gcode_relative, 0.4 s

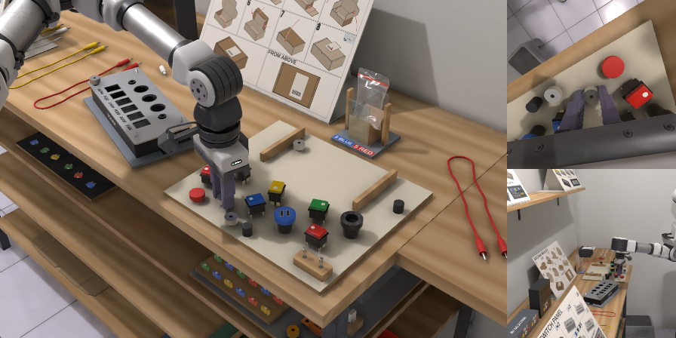R 570 -189 27, 0 1 -100, 33 94 1, 23. Base. Camera -36 -823 736, 59 54 -60, 66 -75 -4

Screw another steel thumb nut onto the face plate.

G91 G1 X0.0 Y0.0 Z13.9 A0.0 B0.0 C0.0 S0.0
